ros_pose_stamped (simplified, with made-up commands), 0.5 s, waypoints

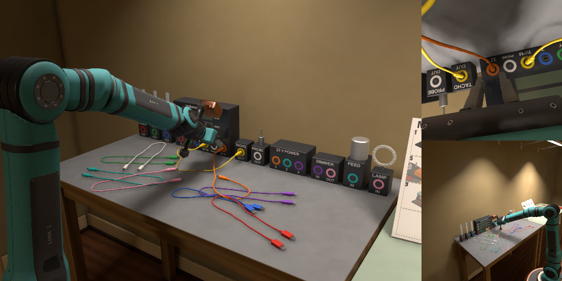R 750 335 69, 76 29 -58, -36 93 0, 29. Camera 23 -783 561, 50 80 -34, 84 -54 -3
pose: {position: {x: 0.7503, y: 0.3347, z: 0.0691}, orientation: {x: -0.165, y: 0.875, z: 0.083, w: 0.448}}
gripper: {position: 0.0286}

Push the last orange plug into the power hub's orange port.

pose: {position: {x: 0.7280, y: 0.2734, z: 0.0856}, orientation: {x: -0.415, y: 0.839, z: 0.156, w: 0.315}}
gripper: {position: 0.0285}
